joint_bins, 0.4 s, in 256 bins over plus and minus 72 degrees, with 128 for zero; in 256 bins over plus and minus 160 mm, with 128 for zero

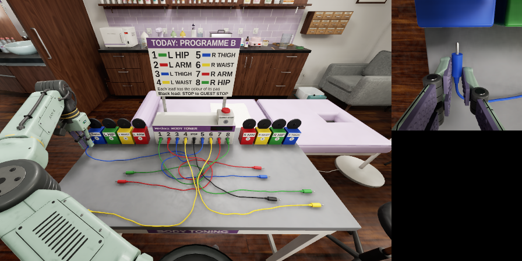R joints -71 101 89 51 -97 -96 20, 707 478 63, 2 3 -100, -2 -100 -3, 12. Torso joints 590. Base. Head 0 39. Camera 242 0 511, 78 0 -63, 0 -100 0

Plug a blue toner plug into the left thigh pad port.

130 127 129 125 129 129 130 0 128 128 128 128 128 128
